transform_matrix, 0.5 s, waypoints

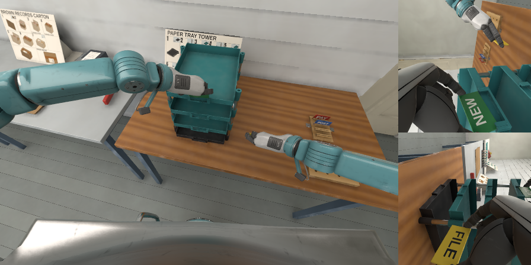R 445 -214 160, 70 -5 -71, 17 98 10, 44, tips 15 7 124, 15 88 125, 6 44 68. L 516 19 320, 68 -19 -70, 16 98 -11, 44, tips 15 -6 124, 15 -87 125, 6 -44 69. Base. Camera 113 2 674, 56 2 -83, 3 -100 0
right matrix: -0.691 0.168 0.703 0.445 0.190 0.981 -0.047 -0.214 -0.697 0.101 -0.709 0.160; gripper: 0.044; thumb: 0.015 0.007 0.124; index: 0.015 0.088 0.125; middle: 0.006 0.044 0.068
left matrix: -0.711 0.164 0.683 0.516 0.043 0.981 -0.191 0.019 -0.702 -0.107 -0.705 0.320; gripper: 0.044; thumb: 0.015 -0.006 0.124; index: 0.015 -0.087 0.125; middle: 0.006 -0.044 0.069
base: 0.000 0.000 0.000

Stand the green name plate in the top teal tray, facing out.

right matrix: -0.691 0.168 0.703 0.445 0.190 0.981 -0.047 -0.213 -0.697 0.101 -0.710 0.160; gripper: 0.029; thumb: 0.015 0.012 0.124; index: 0.015 0.084 0.125
left matrix: -0.702 0.166 0.693 0.513 0.101 0.986 -0.134 0.014 -0.705 -0.024 -0.709 0.310; gripper: 0.030; thumb: 0.015 -0.010 0.124; index: 0.015 -0.083 0.125
